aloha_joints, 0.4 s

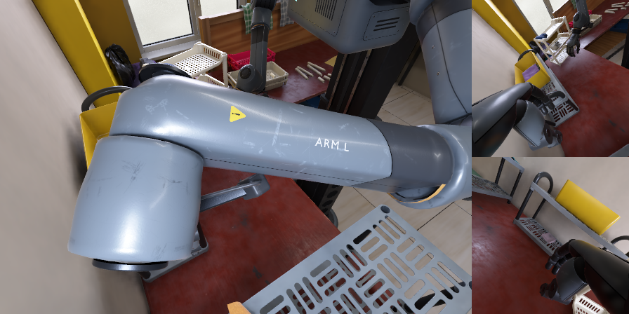R joints -5 53 -67 108 -48 -32 93, 334 -103 136, 17 12 -98, 90 37 20, 29, tips 17 24 124, 26 69 125, 6 69 125, -15 69 121. L joints 24 61 -10 96 91 -91 -57, 534 364 401, -3 15 -99, -19 97 15, 43, tips 17 -17 123, 26 -76 125, 6 -77 125, -15 -77 121. Torso joints 871. Base. Camera 500 534 743, -19 -63 -75, -94 33 -3
[0.413, 1.072, -0.178, 1.679, 1.581, -1.595, -0.996, 0.45, 0.017, -0.017, 0.123, 0.026, -0.076, 0.125, 0.006, -0.077, 0.125, -0.015, -0.077, 0.121, -0.091, 0.931, -1.167, 1.880, -0.843, -0.565, 1.625, 0.30, 0.017, 0.024, 0.124, 0.026, 0.069, 0.125, 0.006, 0.069, 0.125, -0.015, 0.069, 0.121, 0.871, 0.000, 0.000, 0.000]

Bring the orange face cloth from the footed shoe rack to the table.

[0.294, 1.134, -0.109, 1.601, 1.595, -1.589, -1.154, 0.45, 0.017, -0.016, 0.123, 0.026, -0.077, 0.125, 0.006, -0.077, 0.125, -0.015, -0.077, 0.121, -0.090, 0.930, -1.168, 1.880, -0.842, -0.565, 1.624, 0.30, 0.017, 0.023, 0.124, 0.026, 0.069, 0.125, 0.006, 0.070, 0.125, -0.014, 0.069, 0.121, 0.871, 0.000, 0.000, 0.000]
